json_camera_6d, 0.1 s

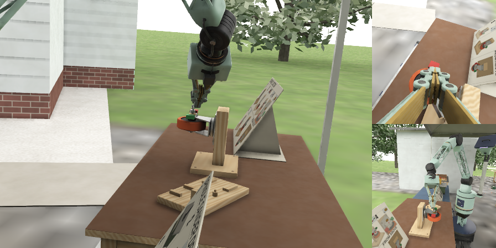R 39 -78 1427, -14 52 84, 99 4 14, 0. Base. Camera 450, 7 -97 -22
{"arm": {"position": [0.039, -0.078, 1.427], "rotation": [-0.037, -0.854, 0.519, 0.989, 0.042, 0.139], "gripper": 0.000}, "base": [0.000, 0.000, 0.000]}

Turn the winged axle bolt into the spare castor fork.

{"arm": {"position": [0.022, -0.073, 1.414], "rotation": [-0.042, -0.846, 0.532, 0.988, 0.043, 0.148], "gripper": 0.000}, "base": [0.000, 0.000, -0.001]}
